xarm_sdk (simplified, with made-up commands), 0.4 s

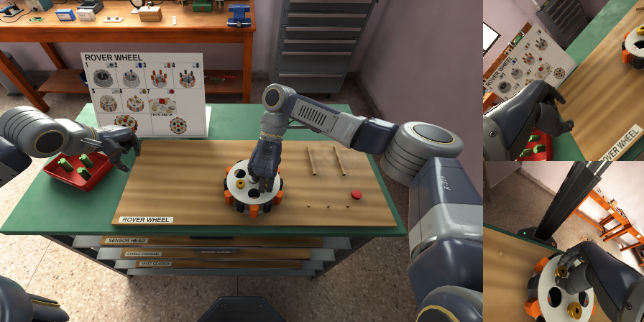R 452 -73 94, 0 -1 -100, -95 31 0, 18, tips 15 30 124, 24 63 125, 6 64 125, -10 40 60, -21 39 54. L 474 296 173, 0 0 -100, -96 26 0, 23, tips 15 -20 125, 15 -73 126, 7 -44 74, -10 -40 66, -21 -39 60. Base. Head 0 52. Camera 109 3 638, 61 0 -79, 0 -100 0
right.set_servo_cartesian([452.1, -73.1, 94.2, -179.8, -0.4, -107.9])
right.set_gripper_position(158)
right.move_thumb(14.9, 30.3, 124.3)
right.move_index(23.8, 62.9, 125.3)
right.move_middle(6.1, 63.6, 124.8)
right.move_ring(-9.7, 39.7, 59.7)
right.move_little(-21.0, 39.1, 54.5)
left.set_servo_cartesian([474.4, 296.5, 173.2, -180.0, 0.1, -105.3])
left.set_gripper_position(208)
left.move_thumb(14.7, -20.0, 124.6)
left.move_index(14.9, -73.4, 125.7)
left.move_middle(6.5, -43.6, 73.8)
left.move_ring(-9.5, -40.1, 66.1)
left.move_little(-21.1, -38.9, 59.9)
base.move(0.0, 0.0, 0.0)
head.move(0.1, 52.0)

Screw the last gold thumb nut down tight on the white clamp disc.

right.set_servo_cartesian([451.7, -74.2, 93.6, -179.7, 0.0, -162.2])
right.set_gripper_position(30)
right.move_thumb(15.9, 44.3, 120.1)
right.move_index(23.0, 54.8, 123.3)
right.move_middle(6.4, 57.0, 122.8)
right.move_ring(-9.7, 40.6, 57.0)
right.move_little(-21.0, 40.1, 52.5)
left.set_servo_cartesian([474.2, 295.1, 173.7, -180.0, 0.2, -105.3])
left.set_gripper_position(206)
left.move_thumb(14.9, -20.1, 124.6)
left.move_index(14.5, -73.2, 125.8)
left.move_middle(6.4, -42.9, 73.7)
left.move_ring(-9.6, -40.1, 65.7)
left.move_little(-20.6, -38.9, 60.0)
head.move(0.2, 52.0)
